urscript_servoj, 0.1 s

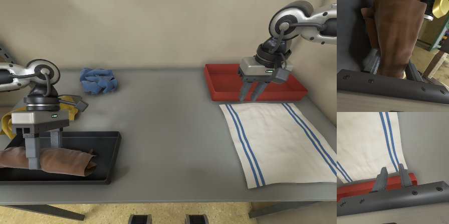R joints 109 52 -111 101 -80 82 -133, 452 -250 112, 0 0 -100, 0 100 0, 28. L joints 96 62 -114 106 -62 106 -46, 268 304 71, -71 0 -70, -70 -2 71, 54. Torso joints 347. Base. Head 0 49. Camera 118 0 417, 66 0 -75, 0 -100 0
servoj([1.8960, 0.9014, -1.9371, 1.7657, -1.3969, 1.4278, -2.3284]) # right
rq_move(191) # right
servoj([1.6817, 1.0863, -1.9912, 1.8482, -1.0751, 1.8419, -0.8060]) # left
rq_move(131) # left
set_torso([0.347])
set_base([0.000, 0.000, 0.0000])
set_head([-0.0011, 0.8497])

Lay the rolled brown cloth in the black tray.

servoj([1.8963, 0.9022, -1.9372, 1.7669, -1.3972, 1.4277, -2.3281]) # right
servoj([1.6474, 1.0475, -2.0017, 1.7891, -1.0518, 1.8607, -0.8296]) # left
rq_move(151) # left
set_head([-0.0011, 0.8526])
